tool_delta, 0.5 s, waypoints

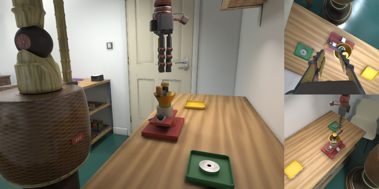R 78 53 681, 0 100 0, -17 0 99, 45. Base. Camera 346, -1 23 97, 100 3 0

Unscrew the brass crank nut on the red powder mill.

R500500500500500500500 B458552501
